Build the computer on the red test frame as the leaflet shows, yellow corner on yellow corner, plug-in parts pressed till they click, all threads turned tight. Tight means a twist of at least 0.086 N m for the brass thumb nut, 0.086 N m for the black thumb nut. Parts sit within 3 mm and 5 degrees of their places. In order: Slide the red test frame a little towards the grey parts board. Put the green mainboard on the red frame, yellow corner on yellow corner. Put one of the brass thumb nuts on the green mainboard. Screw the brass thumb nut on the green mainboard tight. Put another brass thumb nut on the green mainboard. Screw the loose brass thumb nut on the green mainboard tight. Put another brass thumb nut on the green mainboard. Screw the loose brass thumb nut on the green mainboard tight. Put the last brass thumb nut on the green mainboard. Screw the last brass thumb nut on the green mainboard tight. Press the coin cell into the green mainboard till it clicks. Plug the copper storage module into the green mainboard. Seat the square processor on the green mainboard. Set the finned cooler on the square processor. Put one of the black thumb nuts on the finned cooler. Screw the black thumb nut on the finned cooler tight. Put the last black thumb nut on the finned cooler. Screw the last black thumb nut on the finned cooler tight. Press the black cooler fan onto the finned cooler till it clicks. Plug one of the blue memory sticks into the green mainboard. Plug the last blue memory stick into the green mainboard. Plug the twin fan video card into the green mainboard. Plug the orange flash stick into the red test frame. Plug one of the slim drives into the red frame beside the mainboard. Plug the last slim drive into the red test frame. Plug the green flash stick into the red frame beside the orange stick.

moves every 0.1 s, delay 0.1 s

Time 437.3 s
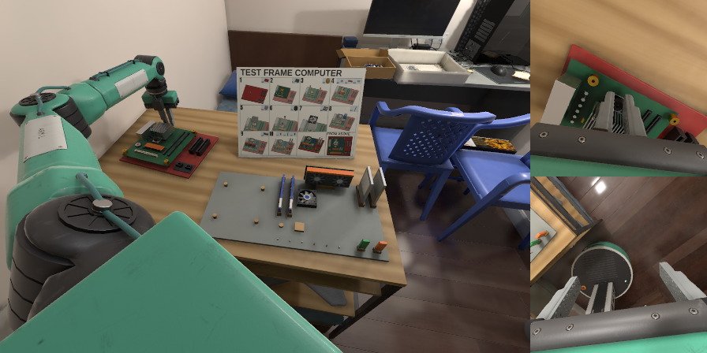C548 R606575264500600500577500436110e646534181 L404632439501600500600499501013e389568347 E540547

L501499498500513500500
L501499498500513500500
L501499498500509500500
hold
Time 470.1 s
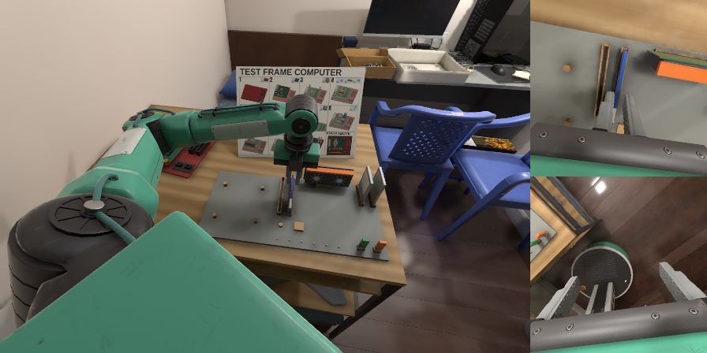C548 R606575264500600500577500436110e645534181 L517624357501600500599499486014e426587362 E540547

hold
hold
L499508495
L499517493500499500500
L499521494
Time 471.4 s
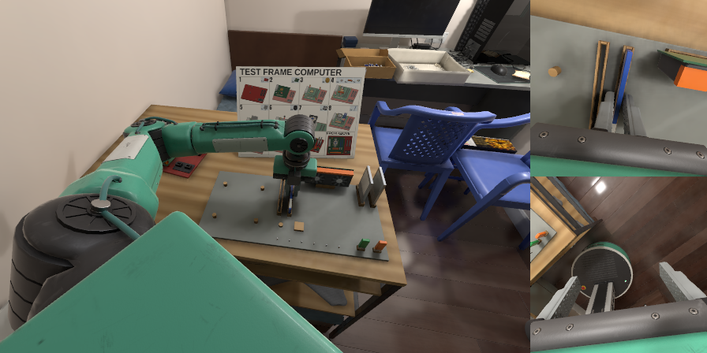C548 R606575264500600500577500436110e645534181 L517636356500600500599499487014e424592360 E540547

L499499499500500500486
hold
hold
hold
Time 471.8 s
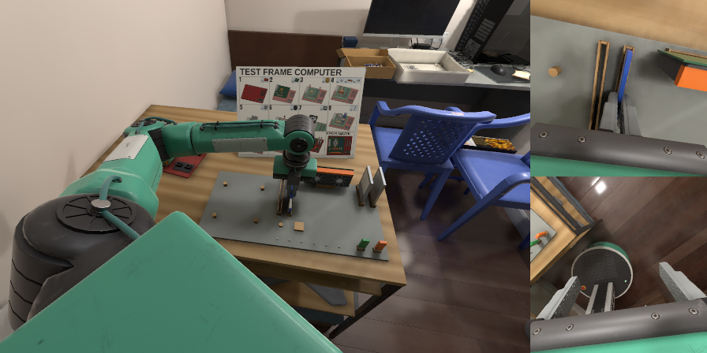C548 R606575264500600500577500436110e645534181 L517636355500600500599499487005e424592360 E540547

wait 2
L499490499e502495502
L498482500e502489504
L494480503e498489503
L487483507500501500500
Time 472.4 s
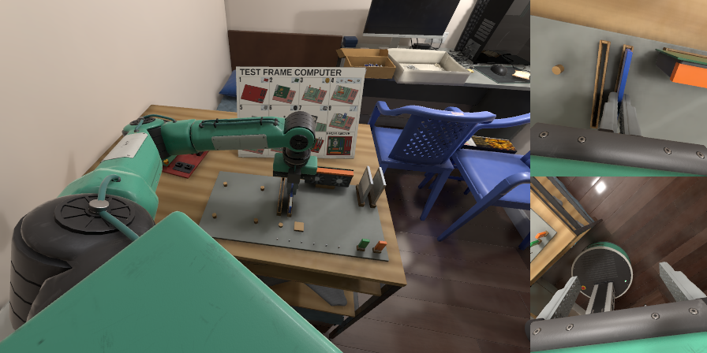C548 R606575264500600500577500436110e645534181 L517633355501600500599499486005e424590361 E540547

L474486515
L461488523500502500500
L451491528500502500500
L446492531500503501500
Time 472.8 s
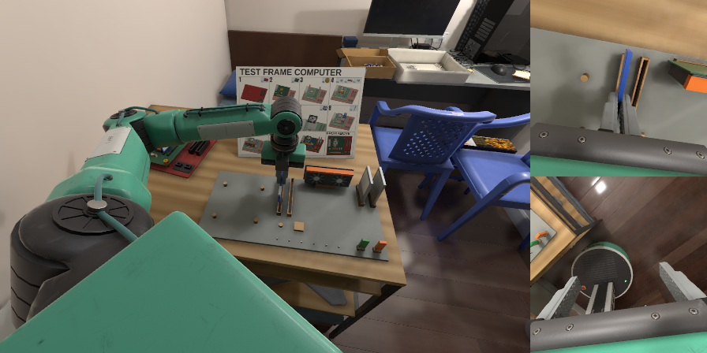C548 R606575264500600500577500436110e645534181 L507627362501600500599499485005e414584359 E540547

L445493532500503501500
L445494533500503500500
L445495532501503500500
L444495533
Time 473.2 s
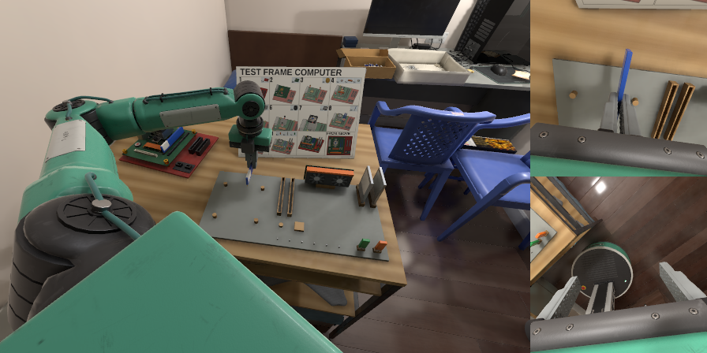C548 R606575264500600500577500436110e646534181 L485624375500600499598500480005e395573351 E540547

L444495532500502501500
L444496532500503501500
L444497532501503500500
L444498532501503500500
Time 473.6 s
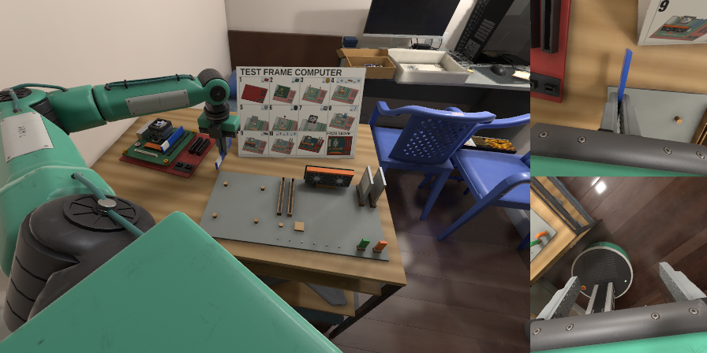C548 R606575264500600500577500436110e646534181 L462623389500600499597500477005e382562341 E540547

L444499532500503500500
L445499532500503501500
L446500532501503501500
L448501530
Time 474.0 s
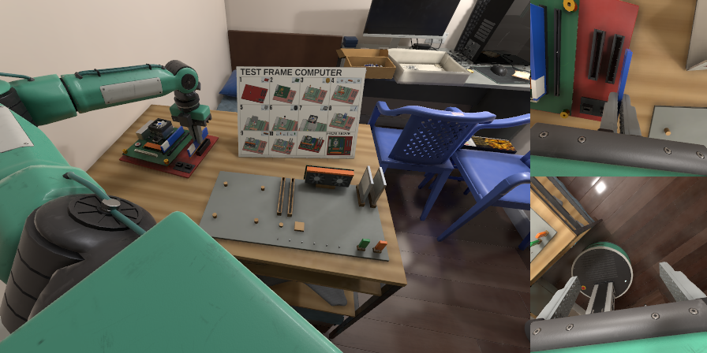C548 R606575264500600500577500436110e646534181 L438623403500600499596499472005e376554335 E540547

L456503525501502500500
L466505519
L481509510
L493512503500501501500
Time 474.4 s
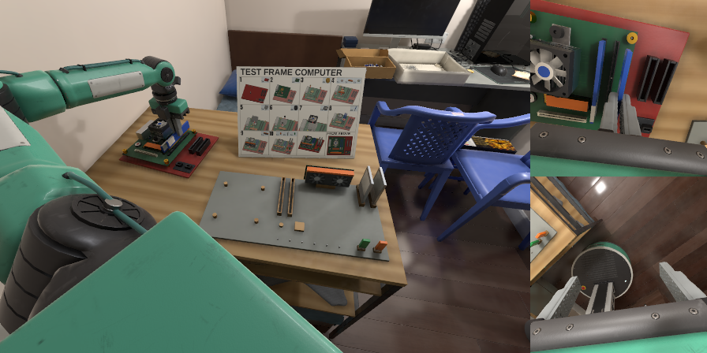C548 R606575264500600500577500436110e646534181 L420625414500600500595500470005e375553333 E540547

L499508500
hold
hold
L500498498
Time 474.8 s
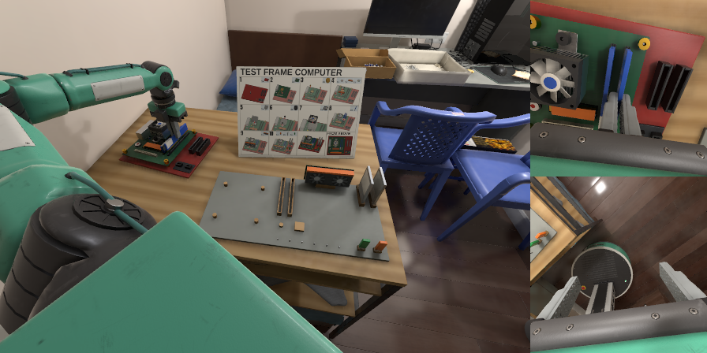C548 R606575264500600500577500436110e646534181 L418628415500600500595500469005e376554334 E540547

hold
hold
hold
L501498498
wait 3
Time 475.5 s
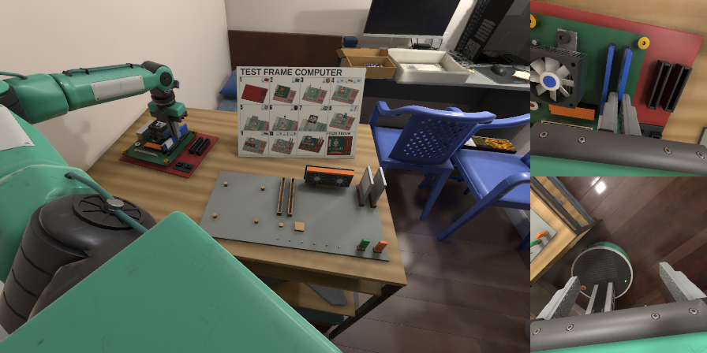C548 R606575264500600500577500436110e646534181 L418628415500600500595500469005e376554334 E540547

L500499498501500499500
L500501498
L500503498501500499500
L500503498
L499503498
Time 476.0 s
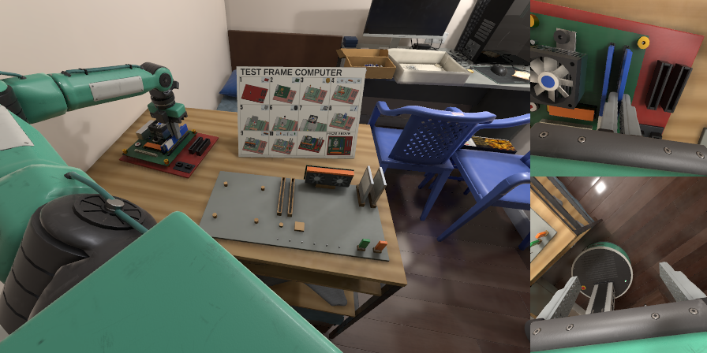C548 R606575264500600500577500436110e646534181 L418630415501600501595499469005e375553334 E540547

L499503499
L500503499
L501503499
L500502499
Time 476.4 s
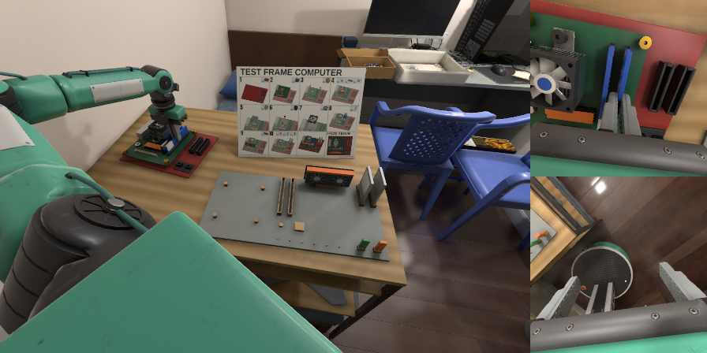C548 R606575264500600500577500436110e646534181 L418631415501600501595499469005e375553334 E540547

hold
L500500498
hold
hold
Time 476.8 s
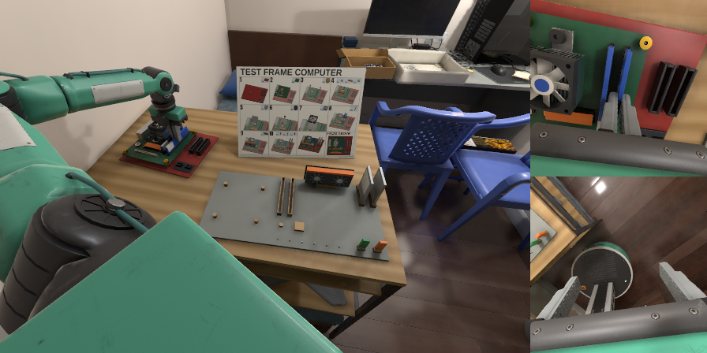C548 R606575264500600500577500436110e646534182 L418632415501600501595499469005e376554334 E540547

L500502499
L500504499
L500507499
L500509499
hold
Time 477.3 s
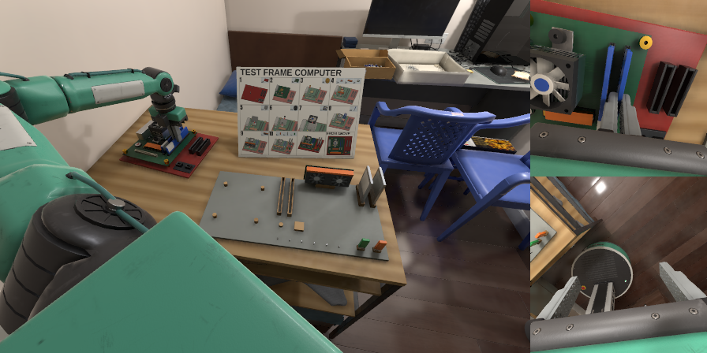C547 R606575264500600500577500436110e646534182 L418632416501600501595500469005e375554335 E540547

hold
L500507499
L500503499
L500500499
L500497499
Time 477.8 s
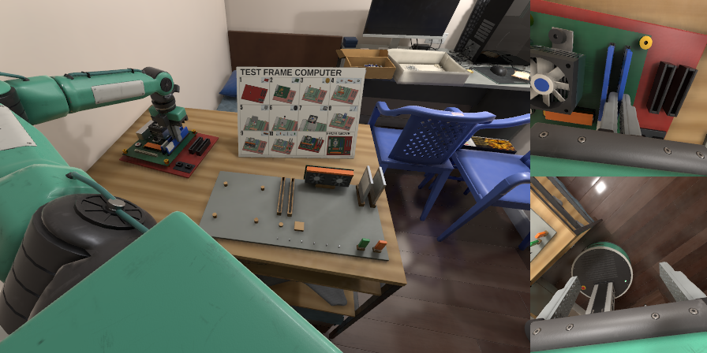C547 R606575264500600500577500436110e646534182 L418632415501600501595500469005e376554334 E540547

L500496499
hold
hold
hold
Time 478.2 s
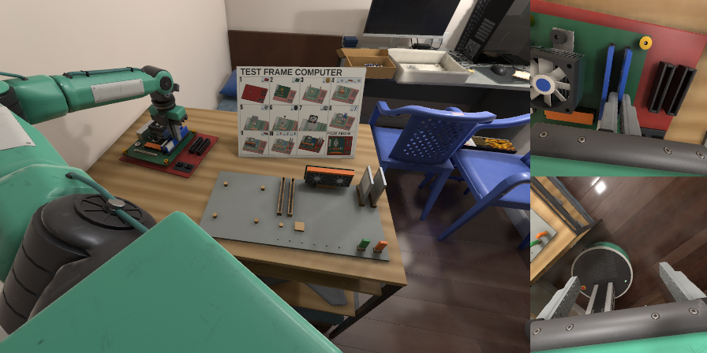C548 R606575264500600500577500436110e646534181 L418631415501600501595499469005e376553334 E540547

L500503499
L500508499
L500511498
L500511499
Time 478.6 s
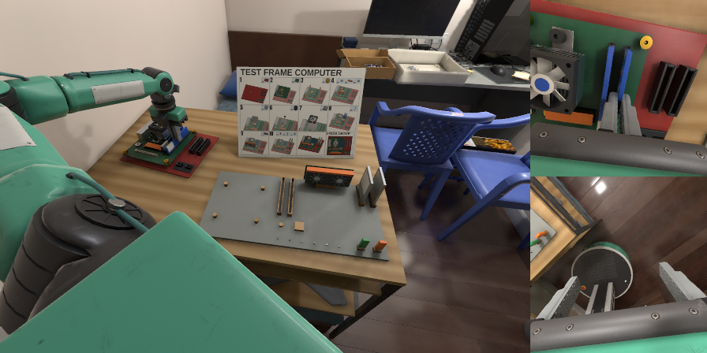C547 R606575264500600500577500436110e646534182 L418632416501600502595500469005e375554335 E540547

L500512499
hold
L500508499
L500504499
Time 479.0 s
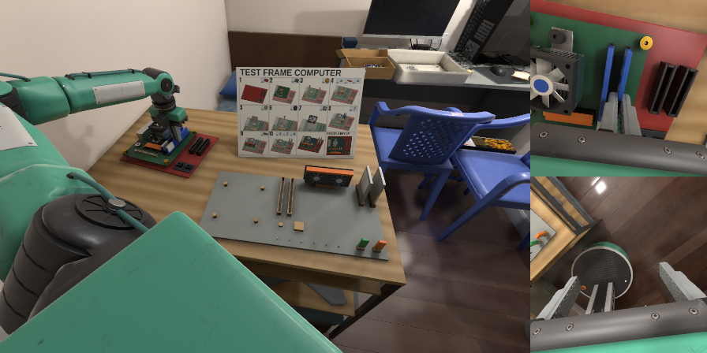C547 R606575264500600500577500436110e646534182 L417632416501600501595500469005e376554335 E540547

L500499499
L500496499
L500495498
hold
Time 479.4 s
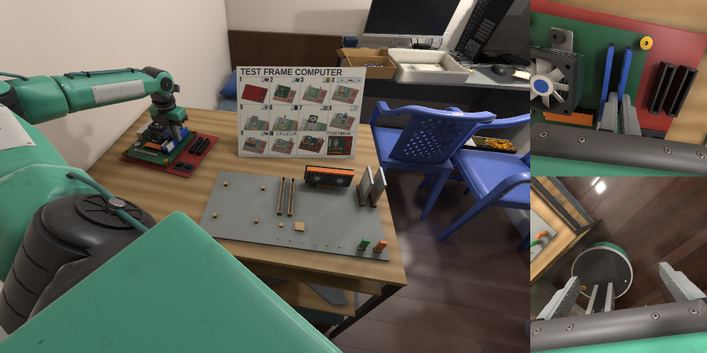C548 R606575264500600500577500436110e646534181 L418632415501600501595499469005e376554334 E540547

hold
L500496499500500500510
L500497499500500500506
L500499498
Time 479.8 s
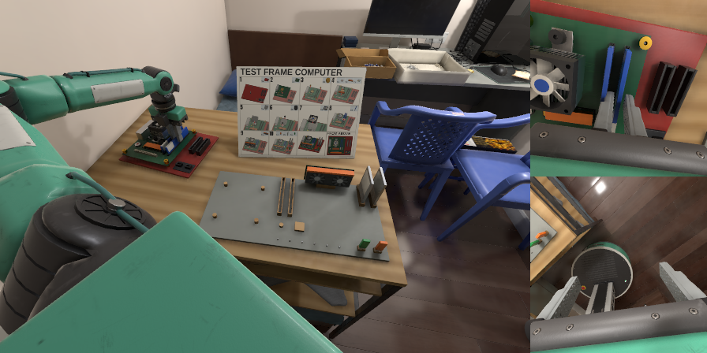C548 R606575264500600500577500436110e646534181 L418632415501600501595499469014e376553334 E540547

hold
hold
hold
L500499499
hold
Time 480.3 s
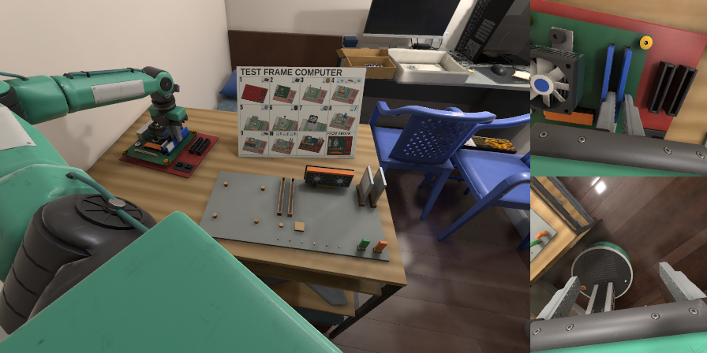C548 R606575264500600500577500436110e646534181 L418632415501600501595499469011e376553334 E540547

hold
L500490499
L502480498500501500500
L512476494500504500500
L525479489500508500500
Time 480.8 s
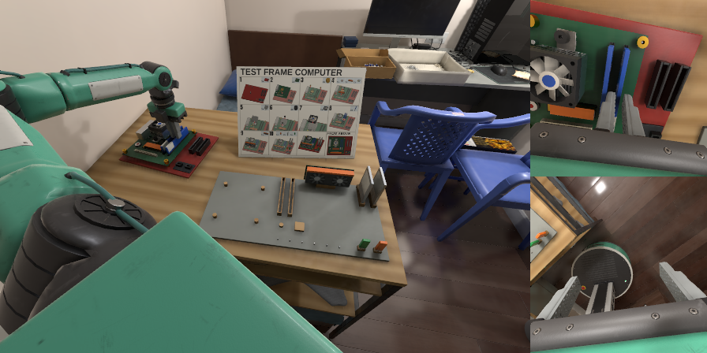C548 R606575264500600500577500436110e646534181 L418627415501600501595499468011e375553333 E540547

L541483483500512500500
L553485479500516500500
L560487476500519500500
L562489475500520500500
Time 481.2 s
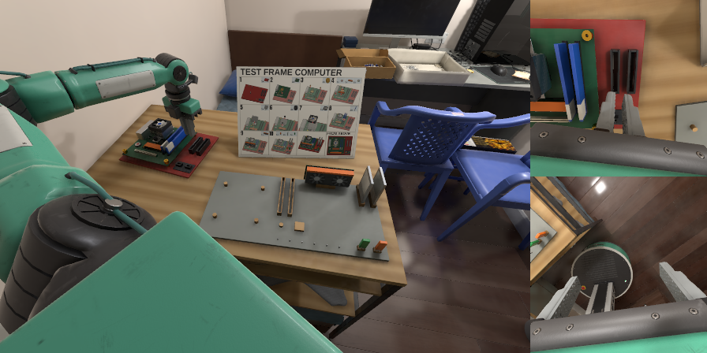C548 R606575264500600500577500436110e646534181 L436620408501600501587500450011e376554335 E540547

L563491475500520500500e520522522
L564492475500519500500e525523524
L564492475500519500500
L563493475499520500500
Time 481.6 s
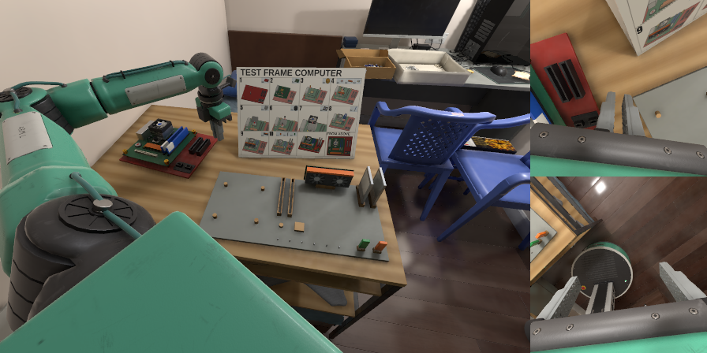C548 R606575264500600500577500436110e646534181 L463617398501600501569500428011e384563343 E540547

L563494475499520500500
L563495475500520500500
L563496475500520500500
L563495474500520500500e553518524
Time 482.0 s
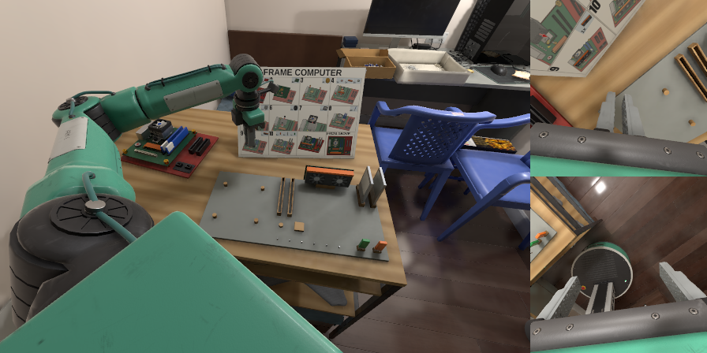C548 R606575264500600500577500436110e646534181 L489615388500600500545500411011e400574354 E540547

L563496475500519500500e556513522
L563496475500519500500
L563497475500520499500e560504517
L562497475500520499500e559498514
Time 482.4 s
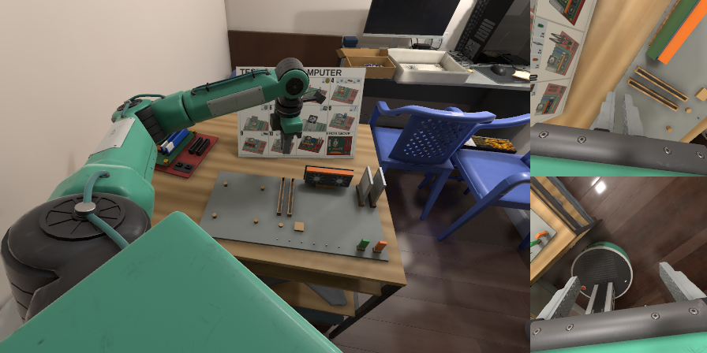C548 R606575264500600500577500436110e645534181 L516613378500600500518500402011e423580363 E540547

L559498476500519500500e558497510
L554499478500517500500e554493507
L542501483500513500500e541492504
L528501488500509499500e528495502
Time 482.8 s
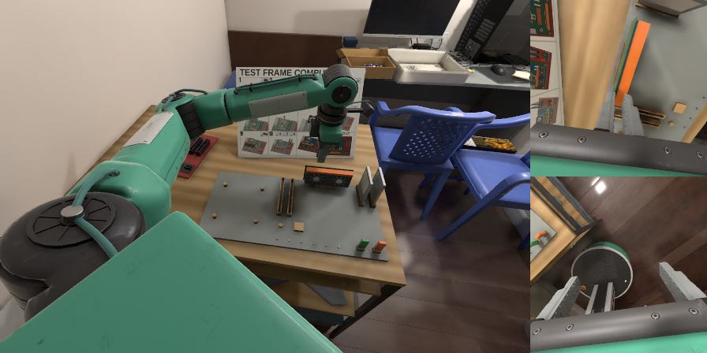C548 R606575264500600500577500436110e645534181 L539613369500600500492500400011e446579368 E540547

L514501494500505499500
L504500498
hold
hold
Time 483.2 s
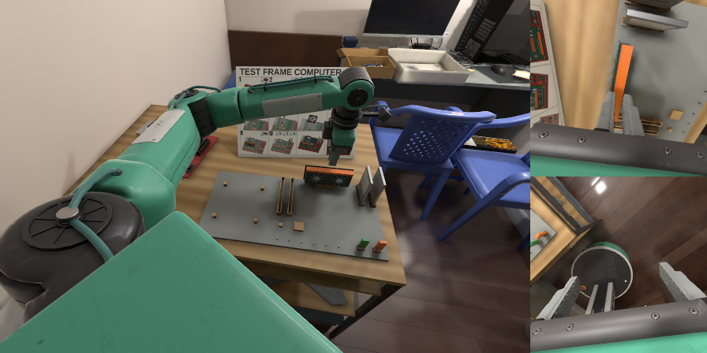C548 R606575264500600500577500436110e645534181 L545614366500600500486500401011e454577368 E540547

L499499499
hold
hold
L498499500
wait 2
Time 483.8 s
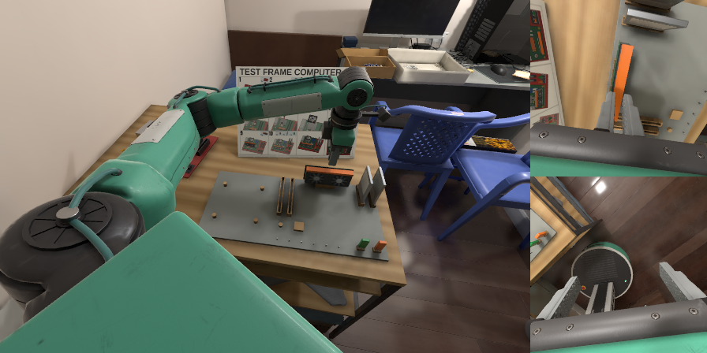C548 R606575264500600500577500436110e645534181 L545613367500600500486500401011e453577368 E540547

hold
L495511501500500500520
L492522502
L493527501
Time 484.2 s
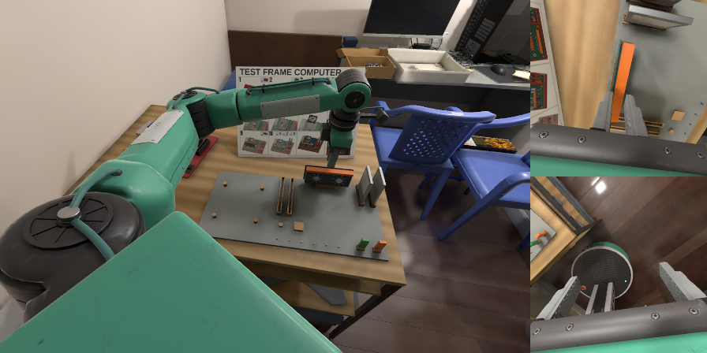C548 R606575264500600500577500436110e645534181 L543618367500600500486500401031e451579368 E540547

L497524500
L499519499
L500513499
L499508499
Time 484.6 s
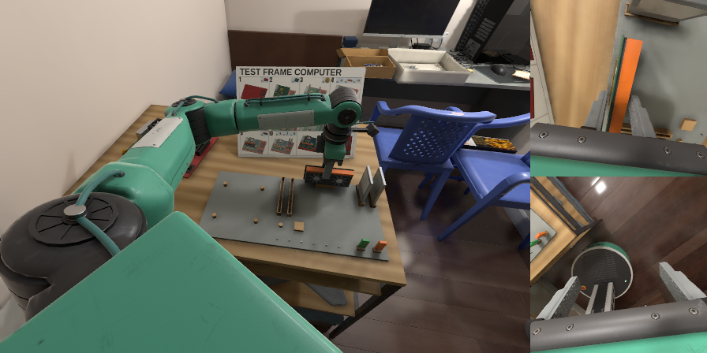C548 R606575264500600500577500436110e645534181 L543626367500600500486500401031e450582367 E540547

L499505500
hold
hold
hold
L499499499500500500469
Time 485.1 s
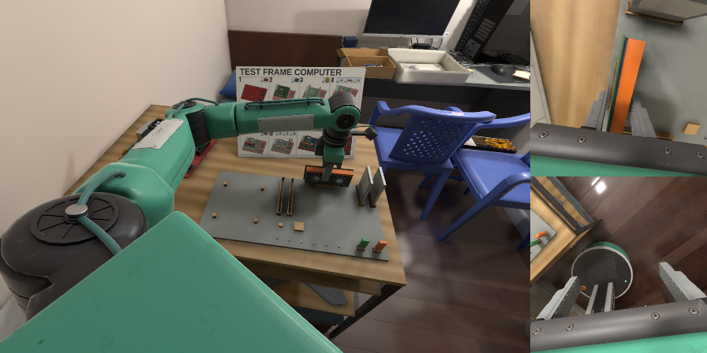C548 R606575264500600500577500436110e645534181 L543628367500600500486500401031e450583367 E540547

hold
hold
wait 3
L499491499
L498483499
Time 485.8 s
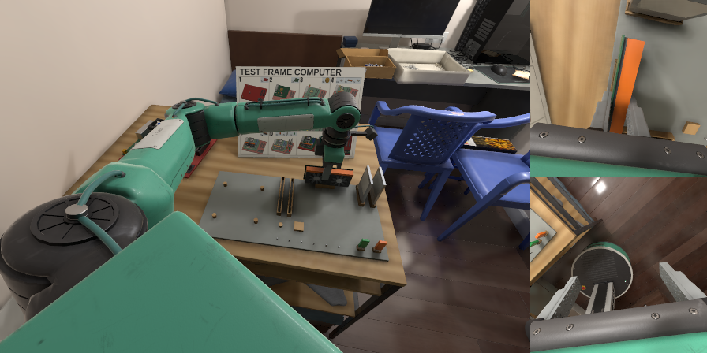C548 R606575264500600500577500436110e645534181 L543628367500600500486500401020e450583367 E540547

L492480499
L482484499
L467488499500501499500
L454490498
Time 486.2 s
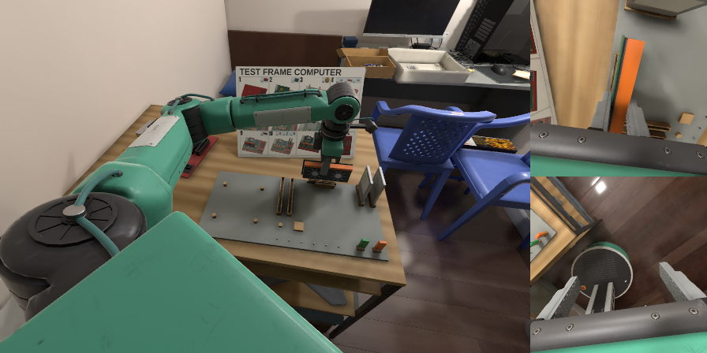C548 R606575264500600500577500436110e645534181 L539622367500600500486500401020e447581368 E540547

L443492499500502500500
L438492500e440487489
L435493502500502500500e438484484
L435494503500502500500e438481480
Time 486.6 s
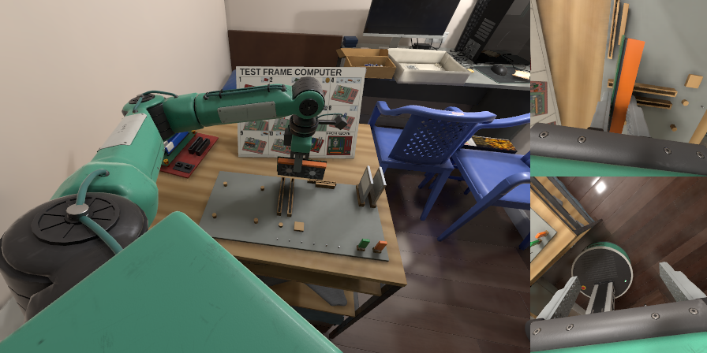C548 R606575264500600500577500436110e645534181 L518619367501600501483501401020e425577364 E540547

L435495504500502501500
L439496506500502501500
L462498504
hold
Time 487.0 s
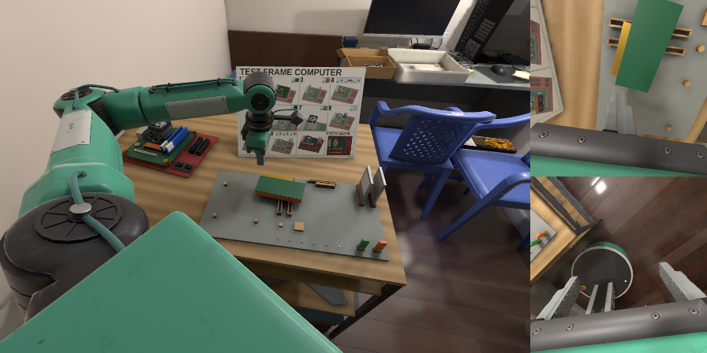C548 R606575264500600500577500436110e646534181 L489617370501600501480501402000e396568353 E540547

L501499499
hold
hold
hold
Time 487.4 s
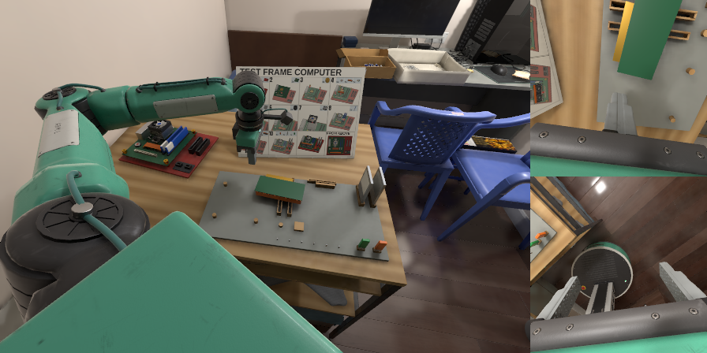C548 R606575264500600500577500436110e645534181 L488617370500600501480501402000e396568352 E540547

L506498496500501500540
L514498492500501500540
L525501487500502500540
L533505483500503500540
